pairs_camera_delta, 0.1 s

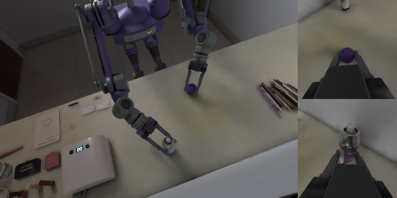R 81 188 613, 76 64 10, -59 74 -33, 47. L 207 -44 760, -18 93 32, -91 -28 30, 44. Camera 1451, -13 -49 -86

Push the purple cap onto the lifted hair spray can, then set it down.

R: position x=+0 y=-9 z=-10 rotation rx=+0.0 ry=+0.1 rz=+0.0 grip=-10 | L: position x=-7 y=-17 z=-36 rotation rx=+0.0 ry=+0.0 rz=-0.1 grip=-10
